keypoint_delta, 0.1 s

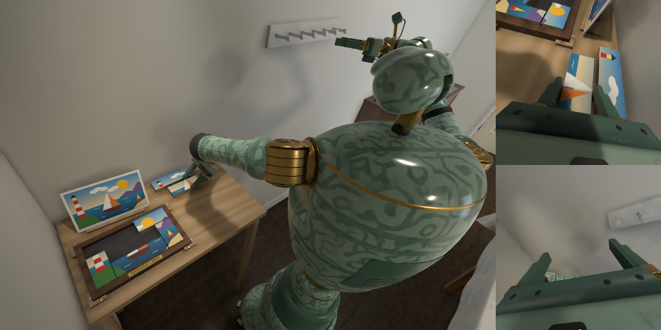R 328 200 862, -89 7 45, 45 16 88, 110. L -165 793 753, -61 61 -51, -64 0 77, 60. Camera 827, 8 66 75, 99 -11 0

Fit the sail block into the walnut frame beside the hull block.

L499501499500499501500500501
